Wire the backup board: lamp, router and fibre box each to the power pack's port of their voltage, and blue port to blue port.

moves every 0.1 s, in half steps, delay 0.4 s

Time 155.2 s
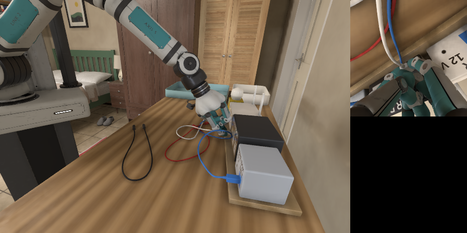C523 R544569381556582488580443481024t500532589i512494649m497488624r509486607l485494649e426458389

Ri500502498l504500498
hold
hold
hold
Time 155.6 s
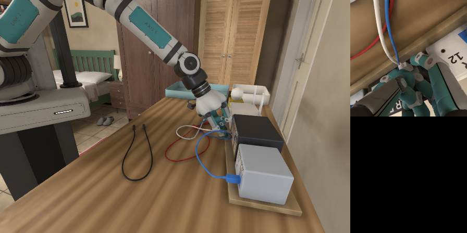C523 R545569381556582488580443481024t500532589i520492649m497488624r509486607l477494648e426458389

R484500502500500502500l501500500
R474502503501500506500
R476504502501500506500
R484504502501500506500
hold
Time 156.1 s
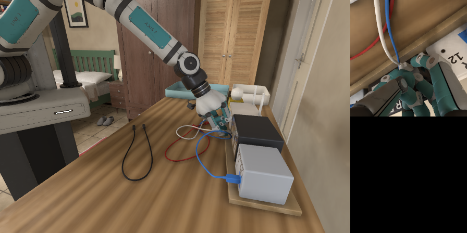C523 R545569381556582488580443482024t500532589i519493647m497488624r509486607l480494646e426458389

R496500500500500502500
hold
hold
Ri492503500l509502500
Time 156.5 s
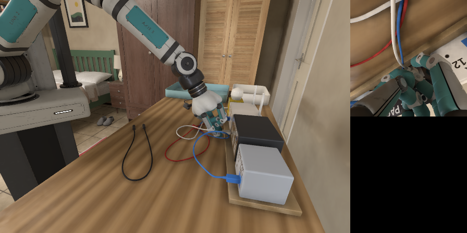C523 R541570381553584489582446481024t500532589i519493647m497488624r509486607l480494646e425457389

Ri487505495l513504496
Ri485505493l514504494
Ri484505491l515505492
Ri485505491l514505492
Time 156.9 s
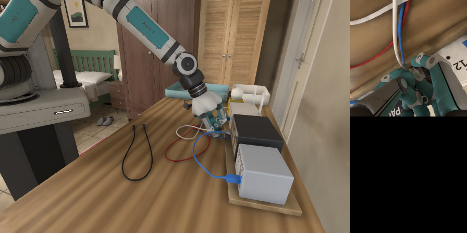C523 R540570381552585489583447481024t500532589i519493647m497488624r509486607l480494646e425457389

Ri484504489l515504490
hold
hold
hold
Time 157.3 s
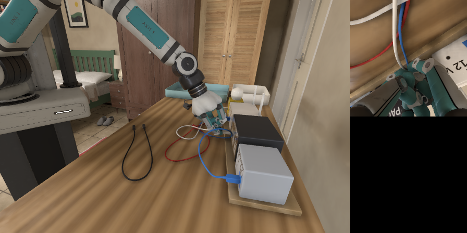C523 R540570381552585489583447481024t500532589i509498644m497488624r509486607l491497644e425457389

R502492500
R504490500
R508494499
R510498497
R508494499
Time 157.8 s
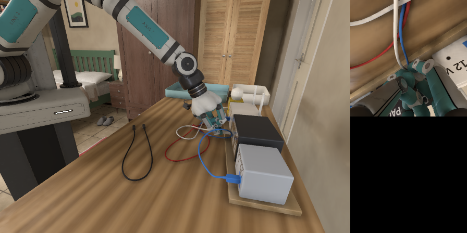C523 R540570381551585489583447481024t500532589i509499644m497488624r509486607l491499644e425457389

R508486501
R506490495
R503498490
R504500498
